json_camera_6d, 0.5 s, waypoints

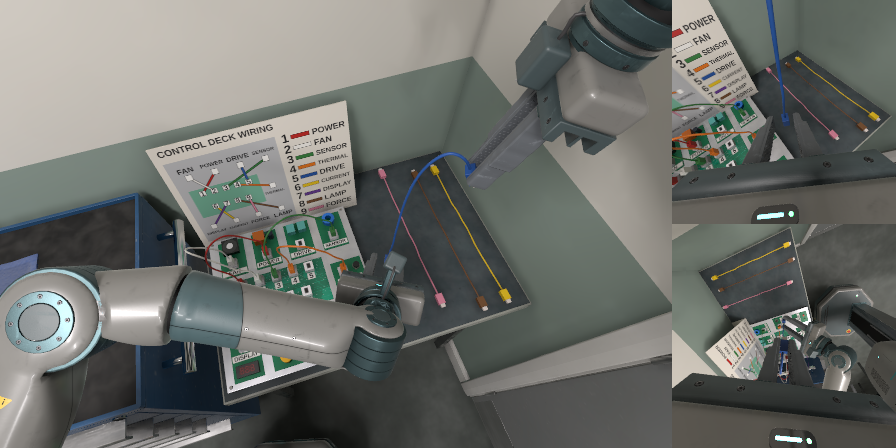R 171 -63 406, -20 44 88, -19 86 -47, 15. L 95 75 668, 20 -27 94, 97 18 -16, 35. Base. Camera 805, -5 -49 -87
{"right": {"position": [0.171, -0.063, 0.406], "rotation": [0.960, 0.264, 0.091, -0.191, 0.859, -0.474], "gripper": 0.015}, "left": {"position": [0.095, 0.075, 0.668], "rotation": [0.125, -0.948, -0.294, 0.971, 0.177, -0.158], "gripper": 0.035}, "base": [0.000, 0.000, 0.000]}

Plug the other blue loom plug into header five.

{"right": {"position": [0.171, -0.064, 0.406], "rotation": [0.960, 0.264, 0.092, -0.191, 0.859, -0.474], "gripper": 0.000}, "left": {"position": [0.096, 0.075, 0.668], "rotation": [0.121, -0.946, -0.301, 0.971, 0.176, -0.161], "gripper": 0.000}, "base": [0.000, 0.000, 0.000]}
